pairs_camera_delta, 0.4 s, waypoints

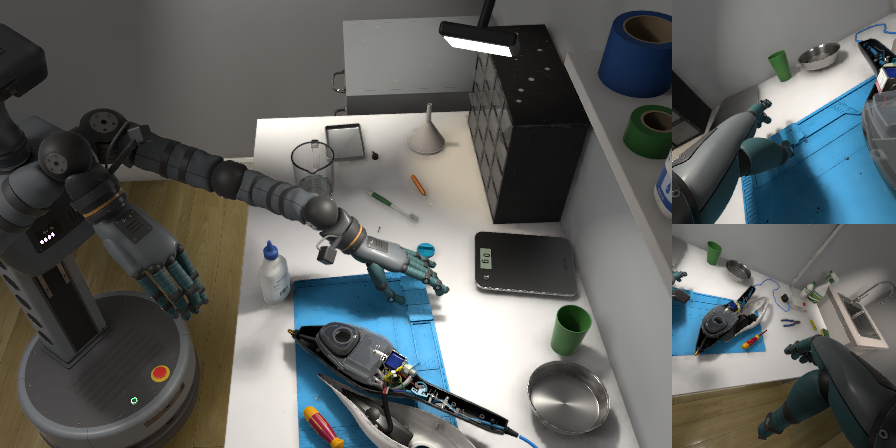R -236 81 930, 3 69 73, 82 40 -41, 96, tips 15 -12 123, 21 106 124, 4 106 125, -13 107 122, -28 104 102. L 110 143 1244, 19 85 49, -97 10 20, 61, tips 24 -61 114, 27 -144 97, 5 -132 118, -15 -130 110, -40 -123 85. Camera 1027, -3 -69 -73

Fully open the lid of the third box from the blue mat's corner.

R: position x=+0 y=+0 z=+0 rotation rx=+0.0 ry=+0.1 rz=+0.0 | L: position x=+0 y=+0 z=-2 rotation rx=+0.7 ry=+0.4 rz=-0.1 grip=-2 thumb thumb_x=+0 thumb_y=+0 thumb_z=+0 index index_x=+0 index_y=+0 index_z=+0 middle middle_x=+0 middle_y=+3 middle_z=+1 ring ring_x=+0 ring_y=+1 ring_z=+1 little little_x=+0 little_y=+0 little_z=+0
